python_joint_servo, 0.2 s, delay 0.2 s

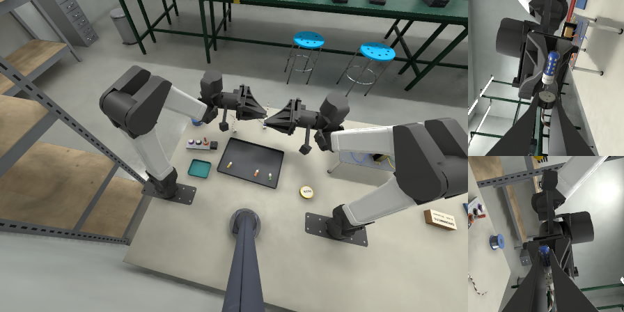R joints 24 3 142 -55 24 89, 287 -8 204, 0 100 0, -1 0 100, 9. L joints 21 7 137 -53 25 89, 323 13 201, 6 -100 -1, -1 1 -100, 16. Camera -95 15 629, 49 11 -86, 22 -97 0
right.servo_j([0.422, 0.048, 2.477, -0.957, 0.421, 1.561])
right.gripper.move(0.009)
left.servo_j([0.370, 0.119, 2.398, -0.925, 0.433, 1.557])
left.gripper.move(0.016)

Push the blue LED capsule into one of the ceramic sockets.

right.servo_j([0.422, 0.058, 2.476, -0.937, 0.409, 1.551])
right.gripper.move(0.005)
left.servo_j([0.377, 0.119, 2.392, -0.898, 0.431, 1.551])
left.gripper.move(0.012)
